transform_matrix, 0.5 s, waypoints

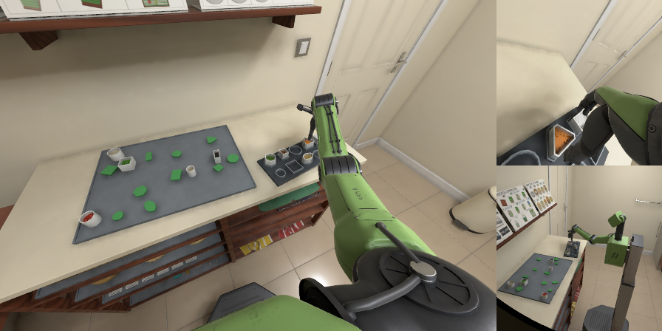R 655 -532 98, -1 0 -100, 62 -78 0, 74, tips 15 2 125, 24 91 125, 6 91 125, -10 40 66. Base. Head -18 48. Camera 123 -26 593, 64 -21 -74, -31 -95 0
matrix: 0.782 0.623 -0.005 0.655 0.623 -0.782 0.000 -0.532 -0.004 -0.003 -1.000 0.098; gripper: 0.074; thumb: 0.015 0.002 0.125; index: 0.024 0.091 0.125; middle: 0.006 0.091 0.125; ring: -0.010 0.040 0.066
base: 0.000 0.000 0.000
head: -0.315 0.839

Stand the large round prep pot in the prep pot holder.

matrix: 0.778 0.629 -0.007 0.657 0.629 -0.778 0.001 -0.530 -0.005 -0.005 -1.000 0.098; thumb: 0.014 0.002 0.125; index: 0.023 0.091 0.125
base: 0.018 0.001 0.151
head: -0.312 0.840
